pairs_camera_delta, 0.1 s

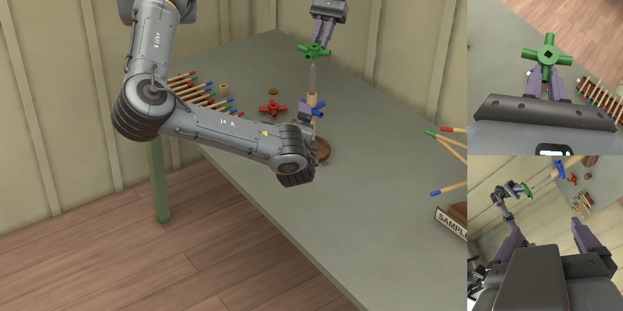R 143 -66 1471, 9 -44 89, -30 84 45, 94. L 237 -311 1771, -30 95 -7, -88 -25 39, 17. Base. Camera 1156, -3 -80 -59

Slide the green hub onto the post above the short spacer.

R: position x=+0 y=+0 z=+0 | L: position x=+0 y=+4 z=+3 rotation rx=+0.0 ry=+0.4 rz=+0.3 grip=-16
